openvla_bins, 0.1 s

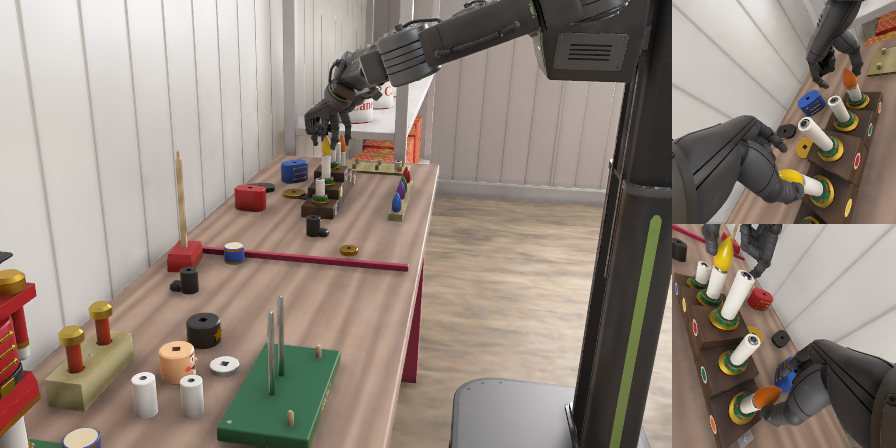R -3 -215 1748, -1 94 34, -95 10 -31, 29, tips 15 9 105, 12 65 106, 5 37 62, -8 34 55, -18 33 50. L -29 -191 1568, -1 94 34, 75 24 -61, 29, tips 10 -10 104, 13 -65 106, 5 -37 62, -8 -34 55, -18 -33 50. Base. Camera 507, 1 -94 -34

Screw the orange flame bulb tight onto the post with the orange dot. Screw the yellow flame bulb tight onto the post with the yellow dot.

128 128 127 128 128 128 44 128 128 128 128 128 128 128 128 128 128 128 128 128 128 128 127 128 127 128 128 128 83 128 128 128 128 128 128 128 128 128 128 128 128 128 128 128 128 128 128
